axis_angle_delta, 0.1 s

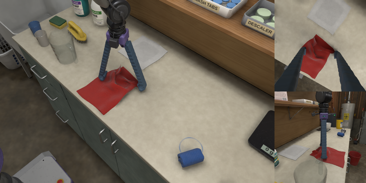R 736 -196 21, 0 0 -100, 42 -91 0, 180. Camera 277 -747 882, 43 42 -80, 69 -72 -1

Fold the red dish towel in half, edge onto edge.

position: -0.2 -0.3 2.4; rotation: -0.26 -0.07 0.96 4.1; gripper: 17.4
